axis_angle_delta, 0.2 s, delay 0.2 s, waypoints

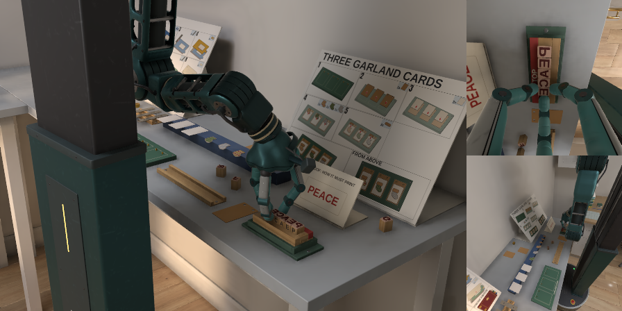R 134 -232 900, 2 -1 -100, -82 58 -2, 16, tips 0 -20 152, 16 9 152, -8 5 149. Base. Camera -588 -870 1406, 64 66 -38, 72 -69 0

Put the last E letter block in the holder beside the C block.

position: 0.0 0.0 0.7; rotation: 0.03 -0.02 -1.00 0.5; gripper: 3.2; thumb: 0.0 -1.0 0.0; index: 0.9 0.5 0.0; middle: -1.2 0.7 0.2
base: 0.0 0.0 0.0
